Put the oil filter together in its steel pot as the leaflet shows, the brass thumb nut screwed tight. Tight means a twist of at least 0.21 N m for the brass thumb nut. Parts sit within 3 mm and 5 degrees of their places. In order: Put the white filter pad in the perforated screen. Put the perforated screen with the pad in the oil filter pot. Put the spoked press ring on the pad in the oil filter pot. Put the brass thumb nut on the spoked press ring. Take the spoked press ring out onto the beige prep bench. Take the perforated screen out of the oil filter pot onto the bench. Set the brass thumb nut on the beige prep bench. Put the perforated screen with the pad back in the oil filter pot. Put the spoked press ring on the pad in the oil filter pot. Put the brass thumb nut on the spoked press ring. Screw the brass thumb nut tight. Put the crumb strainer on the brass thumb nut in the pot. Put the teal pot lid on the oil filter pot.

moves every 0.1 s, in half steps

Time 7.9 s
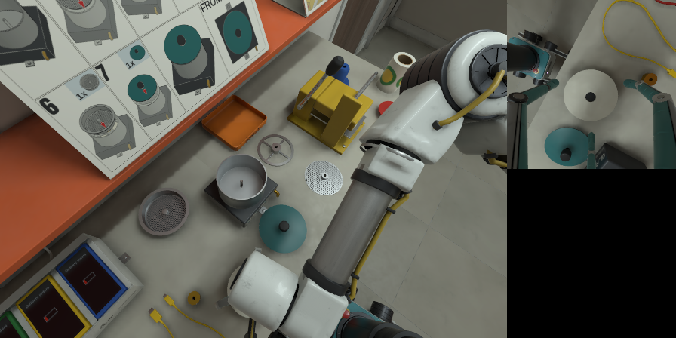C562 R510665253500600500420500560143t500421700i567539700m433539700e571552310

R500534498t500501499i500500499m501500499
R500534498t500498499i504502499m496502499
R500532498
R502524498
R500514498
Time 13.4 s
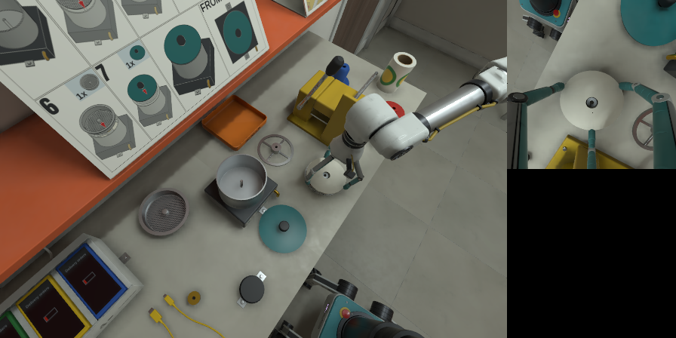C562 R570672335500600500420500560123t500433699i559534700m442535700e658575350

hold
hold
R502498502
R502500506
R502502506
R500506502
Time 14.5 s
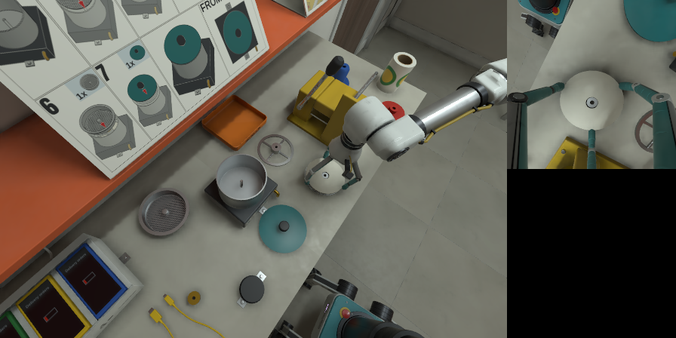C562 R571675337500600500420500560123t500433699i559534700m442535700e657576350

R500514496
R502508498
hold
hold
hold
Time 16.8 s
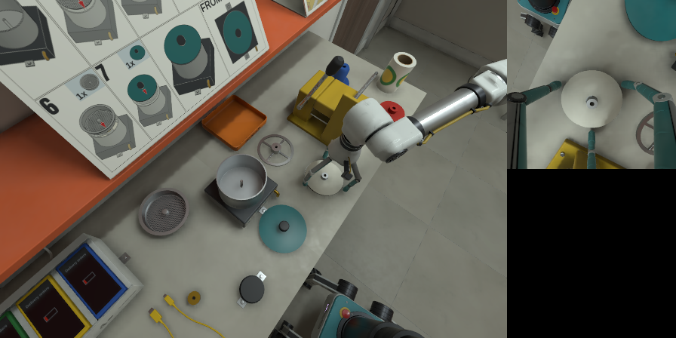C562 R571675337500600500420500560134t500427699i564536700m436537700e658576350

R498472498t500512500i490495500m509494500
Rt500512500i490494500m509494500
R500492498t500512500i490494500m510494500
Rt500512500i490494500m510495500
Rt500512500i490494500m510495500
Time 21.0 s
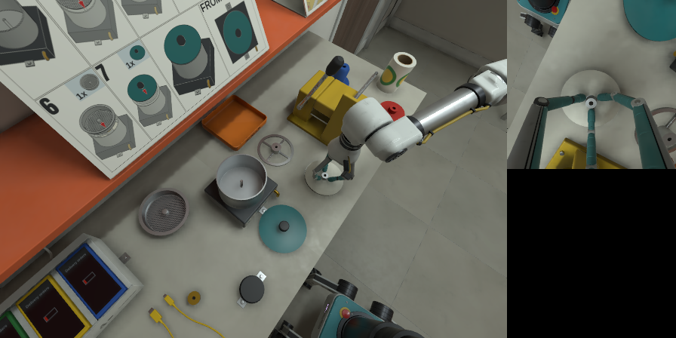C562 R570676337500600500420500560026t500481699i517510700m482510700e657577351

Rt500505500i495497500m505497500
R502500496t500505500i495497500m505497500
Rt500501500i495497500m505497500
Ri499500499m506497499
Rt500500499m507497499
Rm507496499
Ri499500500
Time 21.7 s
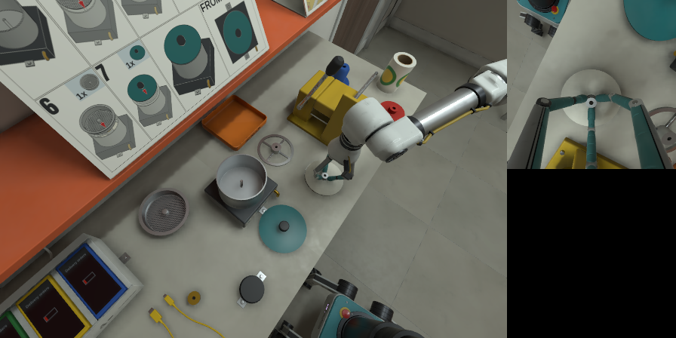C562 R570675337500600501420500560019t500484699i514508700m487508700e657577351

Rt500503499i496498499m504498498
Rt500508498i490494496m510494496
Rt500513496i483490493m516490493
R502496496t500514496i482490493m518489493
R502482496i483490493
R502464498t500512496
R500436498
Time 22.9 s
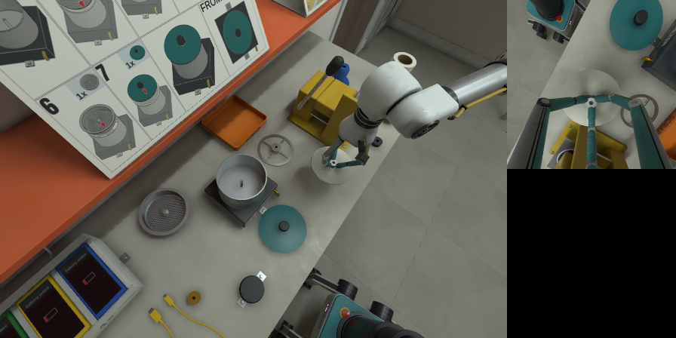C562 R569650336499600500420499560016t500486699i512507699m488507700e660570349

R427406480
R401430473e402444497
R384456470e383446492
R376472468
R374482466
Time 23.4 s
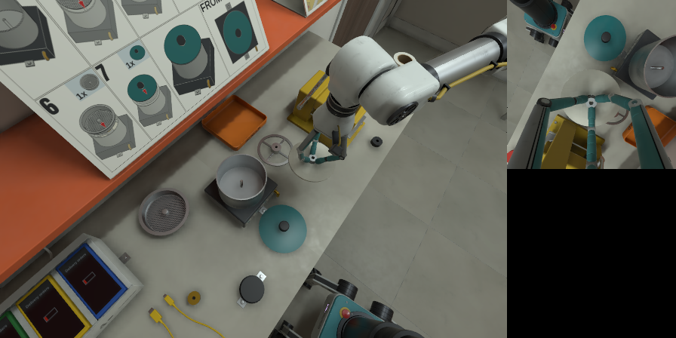C562 R547638331501600500420500560016t500486699i512507699m488507700e639558348

R374486466
R374486468
R376486468m516488492e382486464
R374484468e384490458
R376486468e385494452
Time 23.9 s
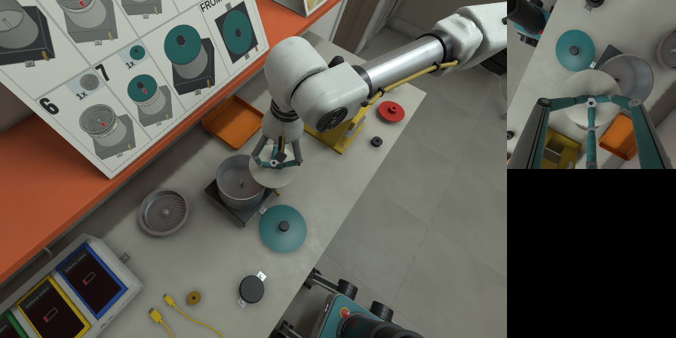C562 R520636325501600500420501560016t500485699i512507699m488507699e612554341

R384490470e393504451
R399498473e407508453
R431512479
R465524488
R490524497
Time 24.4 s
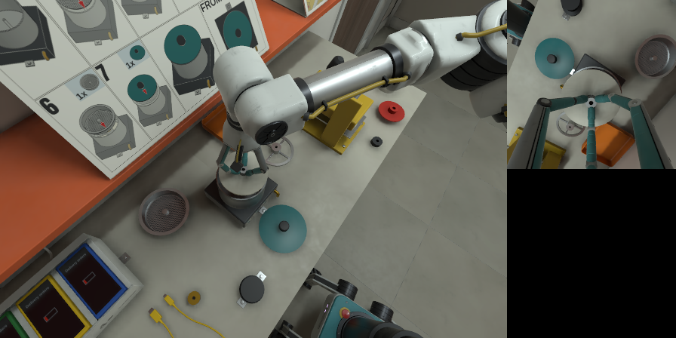C562 R503638321501600500420501560016t500485699i512507699m488507699e594555333

R500514498
hold
hold
hold
R498496496498500500500
R496496494
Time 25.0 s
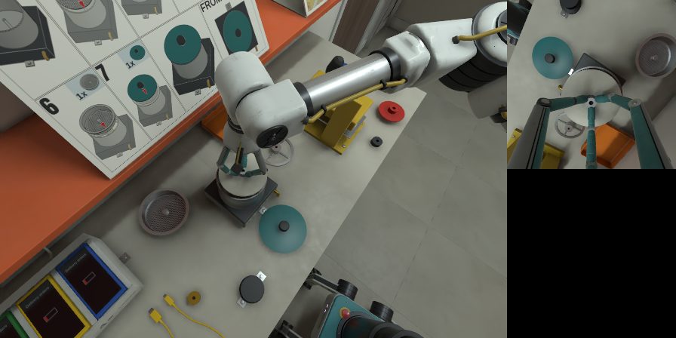C562 R503640322500600500420500560016t500485699i512507699m488507699e594556333

R496498494498500498500
R498500494
R500502496
R500504498t500513495i484489493m516489493
R502508498
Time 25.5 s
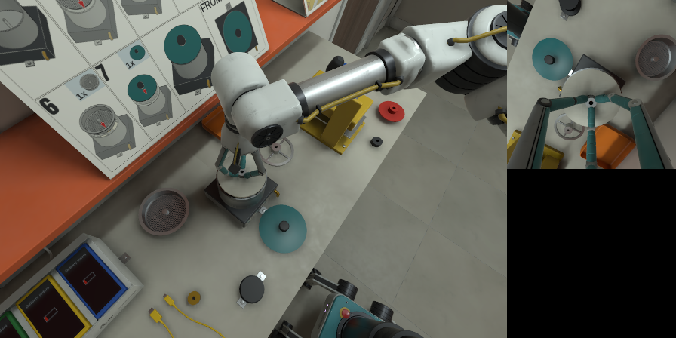C562 R502641321501600499420501560016t500485699i512507699m488507699e592557333

R502512498
R502520496
R502526498
R500534496
R500538498
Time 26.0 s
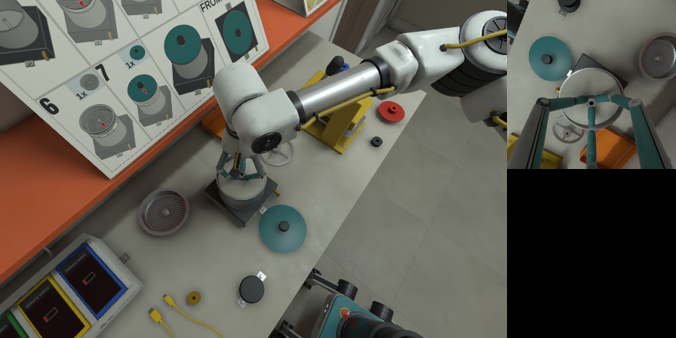C562 R502646321501600499420502560015t500487698i513506699m488508700e592560333

R500536498i483491493m517487492
R502530498
R502528496e498512500
R502534496
R502538496
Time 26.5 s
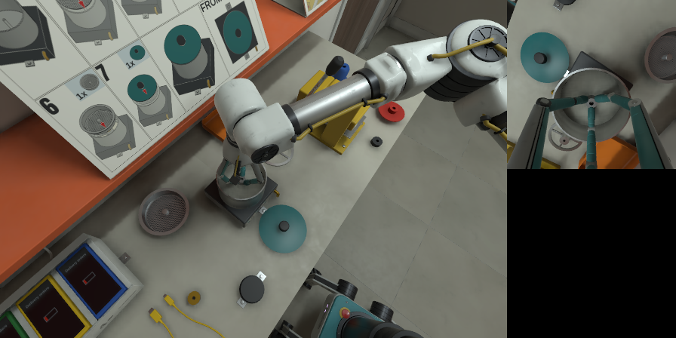C562 R502654321501600499420501560015t500486698i512506699m487507700e591563334

R502538498
R502532498
R502524498
R500514498i483492493
R500506498
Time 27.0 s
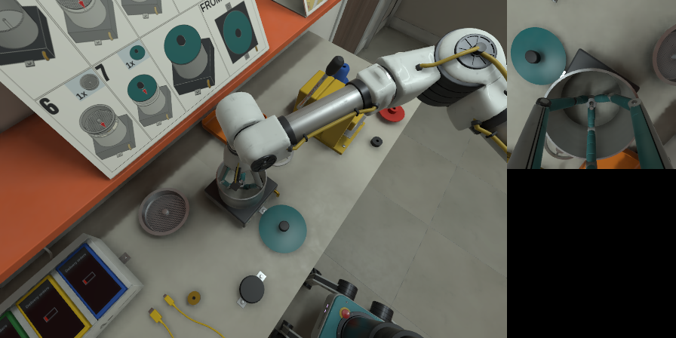C562 R502661321501600499420501560015t500486698i512506699m487507700e590567334

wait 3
Rt500506498i491496497m509494497
Rt500501500i500500501m500500501
Rt500499500i501500500m499500500
Rt500499500i501501500m499501500
Rt500498499i501501499m498501499
Rt500498500i502501500m498501500
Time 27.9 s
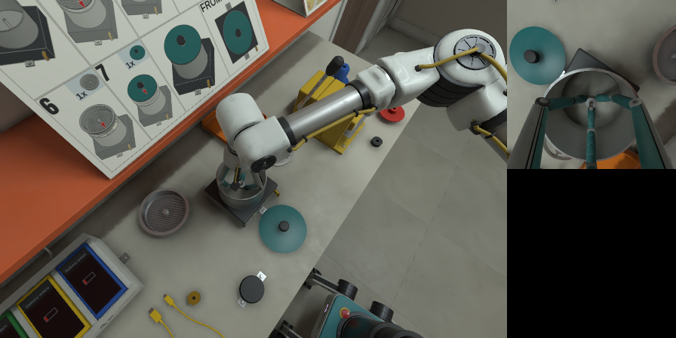C562 R502661321501600499420501560021t500483698i515508699m485508699e590567334

Rt500498500i502501500m497501500
Rt500499500m497501500
R502496498
Rt500501500m498501501
R502484498
R500468496t500500501i501501500m499501500
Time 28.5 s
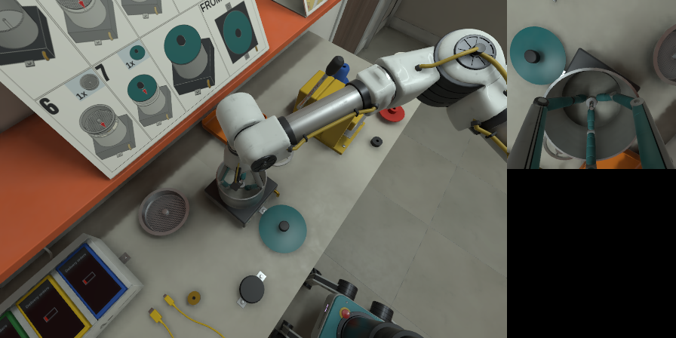C562 R502661321501600499420501560025t500482698i516508699m482509700e591567334

R500442496t500499501
R500422496t500498500i501501500
R508408500t500498500i501501500e516456497
R520410505e524452501
R545426516e547464518
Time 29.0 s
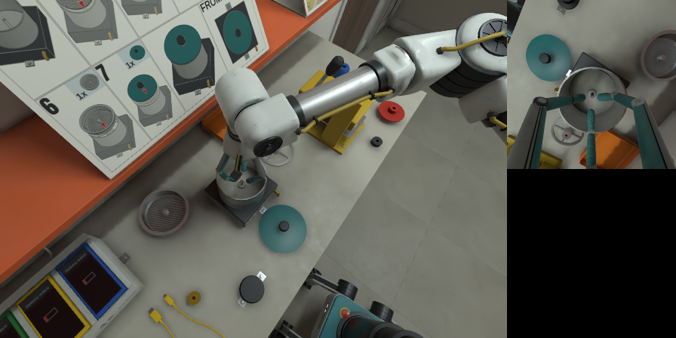C562 R503646322500600499420501560028t500480699i518510699m481510699e593559334

R578460528500500500500e578482538
R601488547t500499500i501501500m500501500e597500551
R609506561e605506551
R600514575t500497500i502502500m498502500e598512543
R581520590
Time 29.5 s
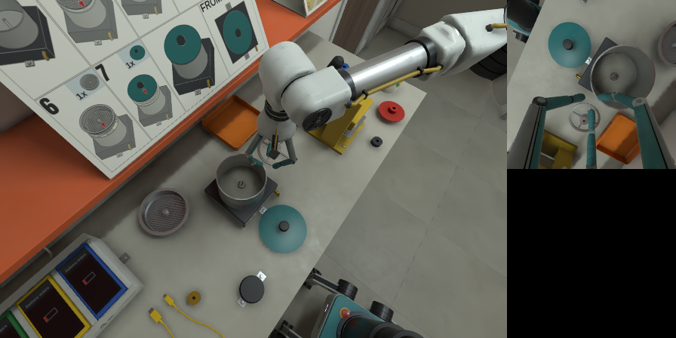C562 R522642332500600499420500560031t500478699i519511699m481511699e613557343

R557522601502500500500t500495500i504502500m496502500
R536524608
R521532605t500496500i504502500m496502500
R513544599
R508562580e498534506
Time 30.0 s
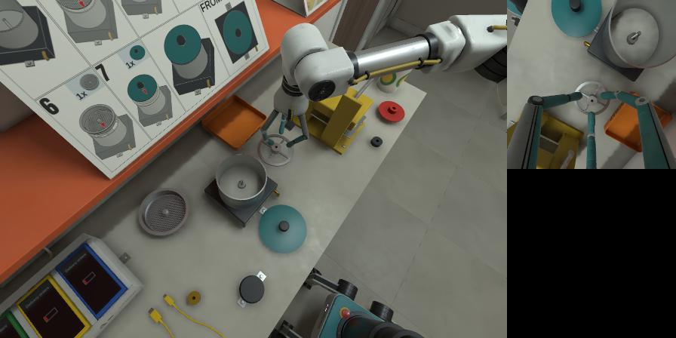C562 R530649354500600499420500560043t500472699i524514699m476514699e622563347

R507580554e490536506
R503582526e492536504
R502572508e490530503
R500548500e494526502
R502526498e494512500
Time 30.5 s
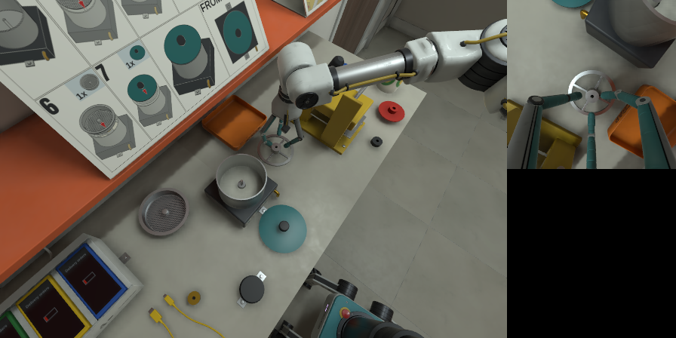C562 R531665362500600499420501560044t500472699i525514699m475514699e620570348

Re496508500
R502504498
R500500496
hold
hold
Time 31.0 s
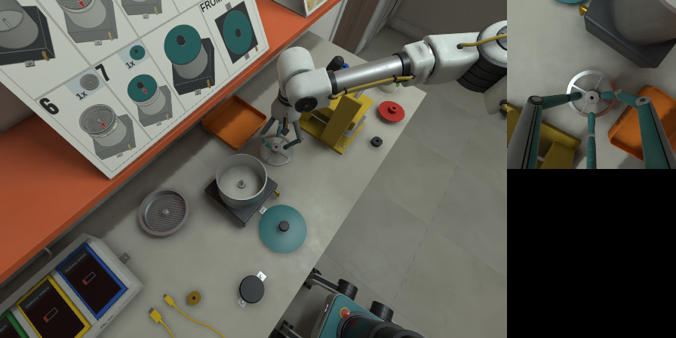C562 R531666362500600500420500560044t500472699i525514699m475514699e620570348

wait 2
R500508498
R500518500
R500528500
R500530498
R500528498
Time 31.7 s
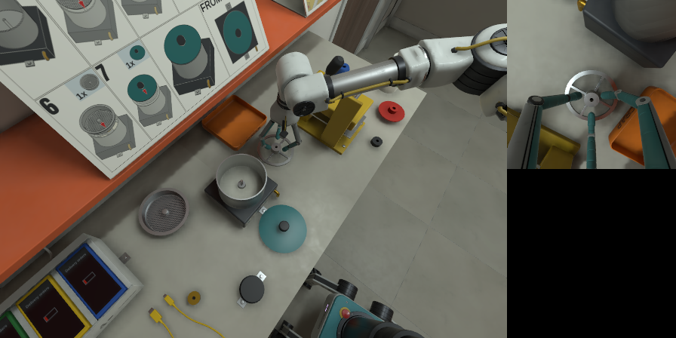C562 R531671362500600500420500560044t500472699i525514699m475514699e619572348

R500526498
R500518498
hold
hold
R502498496
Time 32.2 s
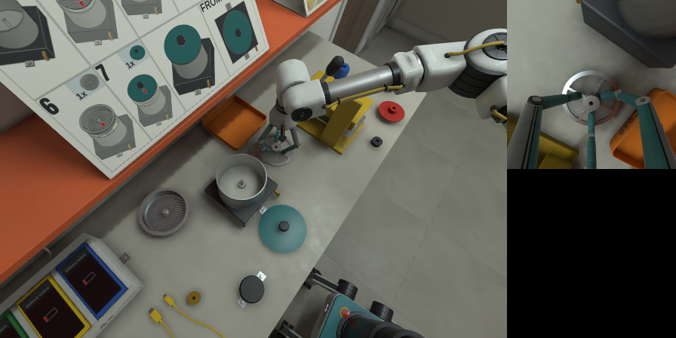C562 R531675362500600500420500560044t500472699i525514699m475514699e618574348

hold
hold
Rt500504500i496498500m504498500
hold
Rt500504500i496498500m504498500
Rt500504500i496498500m504498500
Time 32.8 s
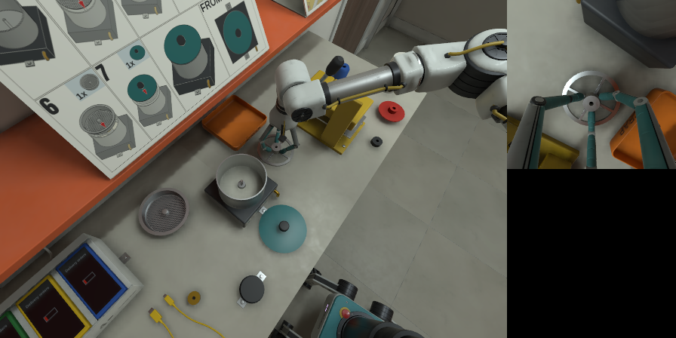C562 R531675362500600500420500560034t500476699i520512699m480512699e618574348

Rt500504500i496498500m504498500
Rt500504500i496498500m504498500
Rt500499500i496498500m499500500
Rt500503499i497498499m504497499
Rt500508497i491494496m511493496
Rt500511497i489493496m514492495
R502488498i489494496
R500472498t500509498
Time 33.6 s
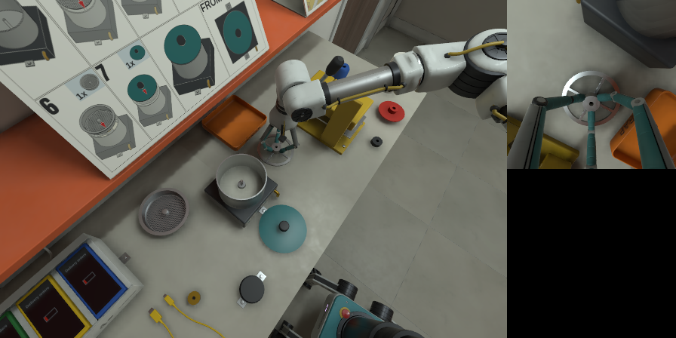C562 R531675362500600500420500560027t500480699i517509699m482511699e618574348

R500446498
R500422496t500510497i487493495m514491495
R500398496t500511497i485493495m516490495
R500380494t500513496i483492494m518489493e508452494
R491372484e499446490
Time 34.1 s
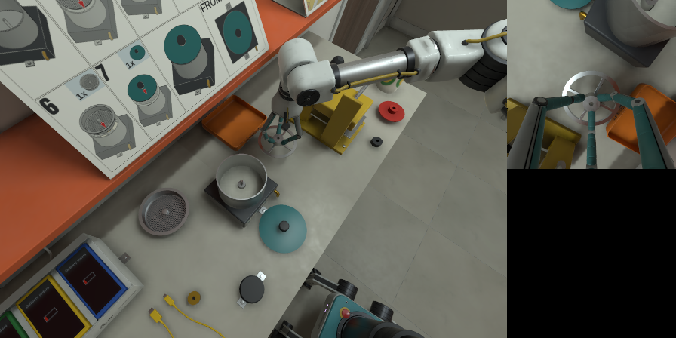C562 R531659362500600500420500560027t500480699i516509699m482511699e621568348

R480376467e489444485
R463394442
R446420419
R433444401
R426464392e428480468
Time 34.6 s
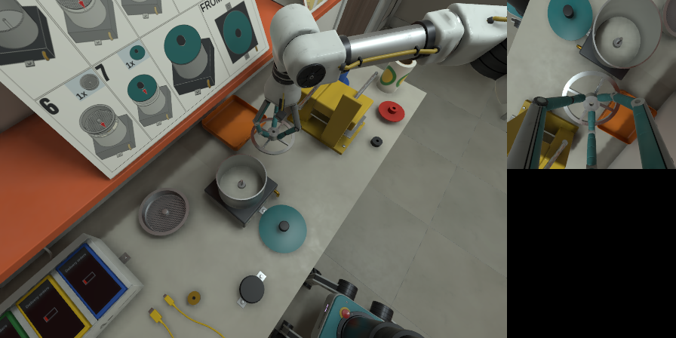C562 R522639350500600500420500560027t500480698i516509699m482511699e614558344

R426474390e424482464
R426478388e426482460
R429482393e424488458
R435490399e428496460
R448504421e446500467
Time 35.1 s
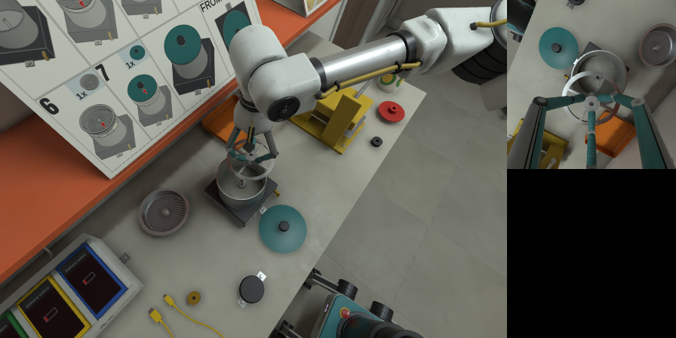C562 R506635328500600500420500560027t500480698i516509699m482511699e598554335

R470518451e467508482
R489524479e486512495
R498518494e494516502
hold
hold
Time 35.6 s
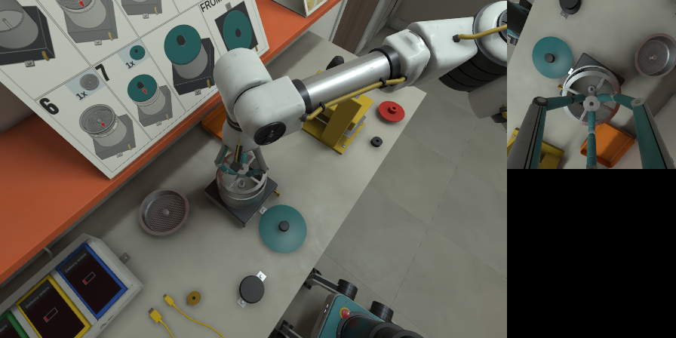C562 R502639322500600500420500560027t500480698i516509699m482511699e593556333

hold
R502498492
R499498488
R499500488t500511497i483493494m518488493
hold
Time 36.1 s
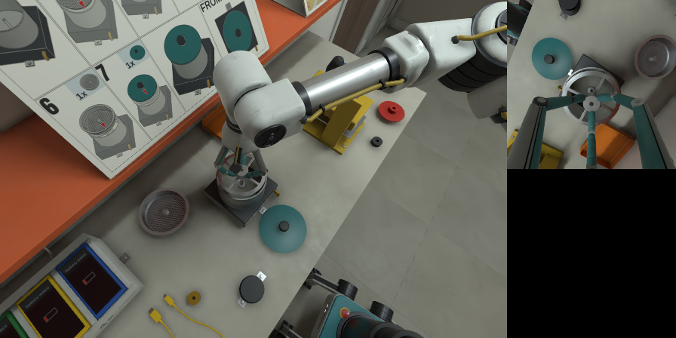C562 R502640321500600500420500560027t500480699i516510699m482511699e593556333

R502502494
R502504496
R502508496
R500512498
R500520498
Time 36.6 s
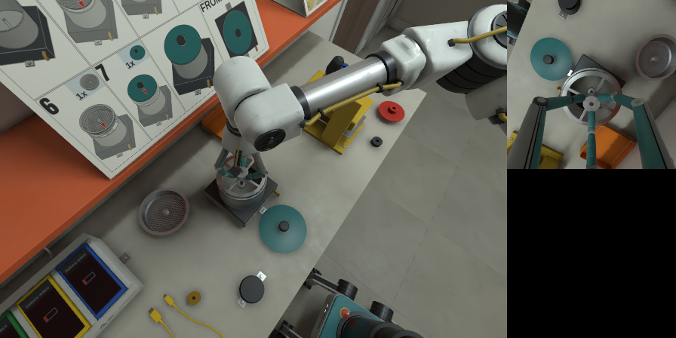C562 R502642321500600500420500560027t500480699i516510699m482511699e593557333

R500528498
R502534496
R502538496
R502536496
R502532498e492514500
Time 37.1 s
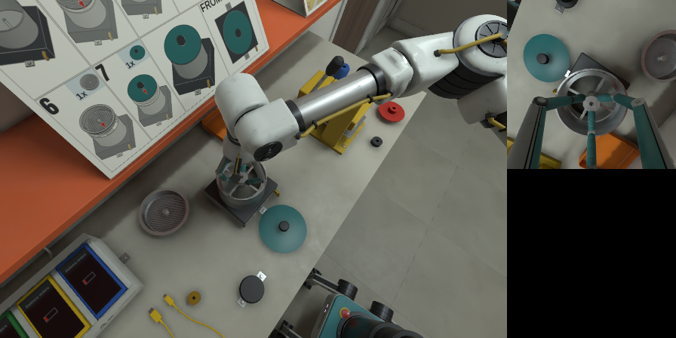C562 R502650321500600500420500560027t500480699i516510699m482510699e592561334

R502534498
R502538496
R500534496
R502528498
R500514498
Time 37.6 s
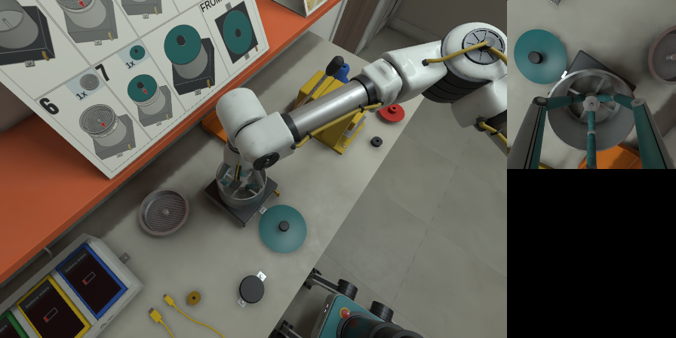C562 R502658321500600500420500560027t500480699i516510699m482510699e591564334

R502506498
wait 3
R502498498t500509498i487494496m514492495
Rt500503500i496498499m505497499
R502496498t500499500i501500500m499500500
Ri501501500m499501500
Rt500498500i501501500m498501500
Rt500498500i501501500m498501500
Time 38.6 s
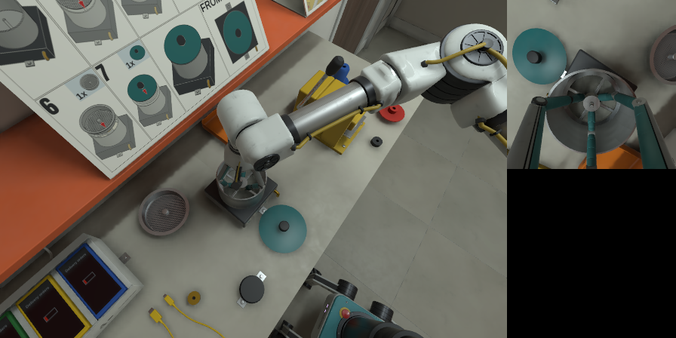C562 R502658321500600500420500560032t500478699i519511699m480512700e591565334

Rt500496500i503502500m497502500
Rt500498500
Rt500498500i503502500m498501500
Ri502501500
Rt500498500i502501500
R500496496
R500492496
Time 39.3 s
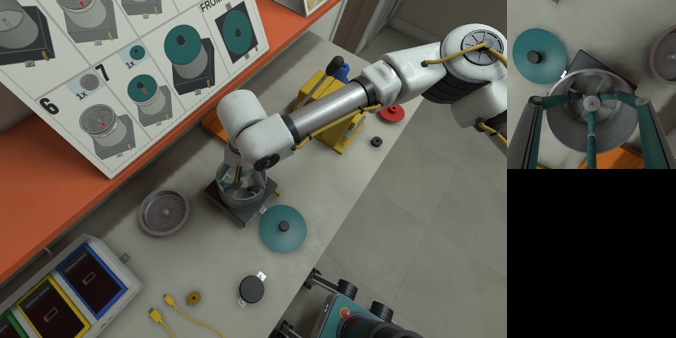C562 R502658321500600500420500560041t500473699i523514699m477514700e591565334

R500476496
R502456498
R502432498
R502416494502498502500e508464496
R505416474504494506500e518456497
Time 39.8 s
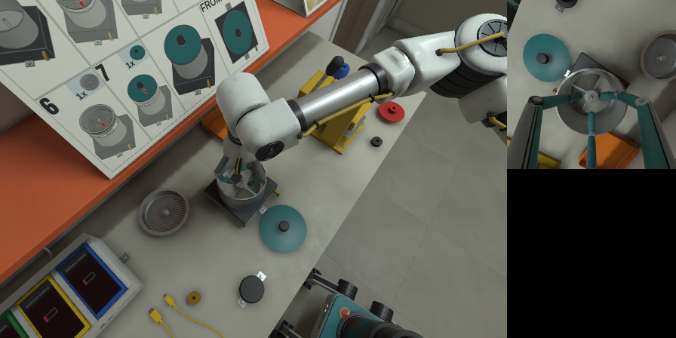C562 R502647321499600500420499560041t500473699i523514699m477514700e593561334

R512430451507486514500e528458505
R518458427509478522500e539470514
R522484413511472525500e545482520
R523502403512470529500e539494520
R525510399512470529500e535498518
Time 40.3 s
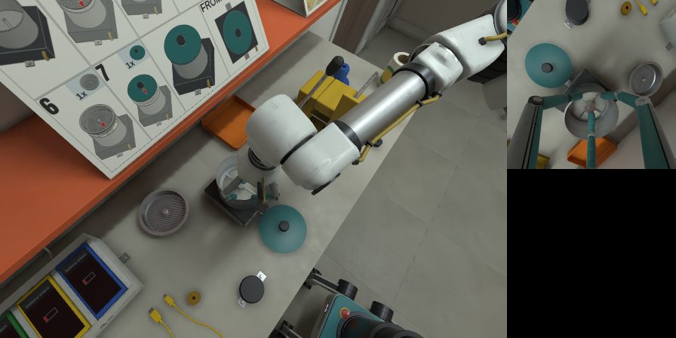C562 R504641306482598507413481545042t500473699i524514699m477514700e600554336

R525510399512470531500
R525510399512468531500
R523512399512468529500
R521514399512466529500
R513514399511464525500
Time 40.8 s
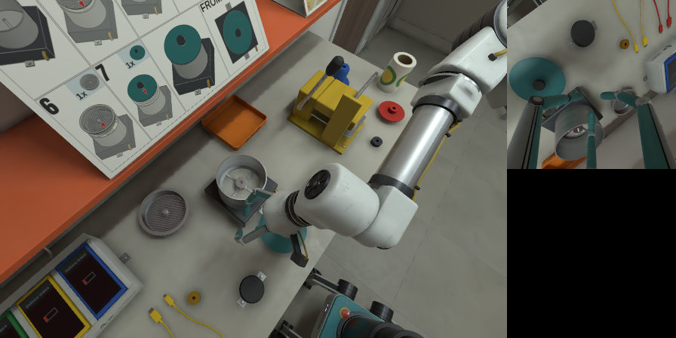C562 R507643285459591509412458521042t500473699i524514699m477514700e603555338

R505516398511462521500e476518495
R491518402511460513500e459512482
R477522409510458505500e449508473
R464522418510458495500e440500463
R454524428509458488500e433494451
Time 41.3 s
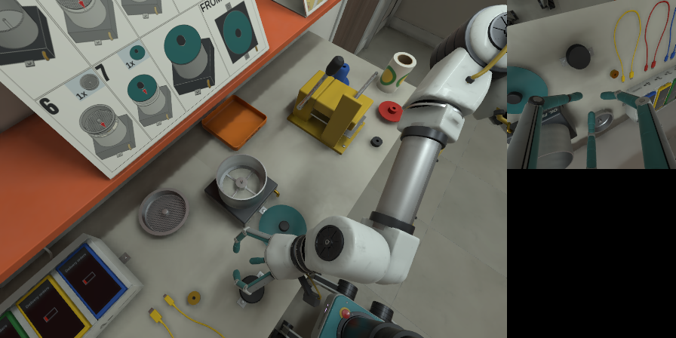C562 R503648265452588502412453491042t500473699i524514699m477514700e593557333

R445522439509460482500
R437522447509462478500
R434520457509464474500
R432520461506466470500
R432520465508468468500
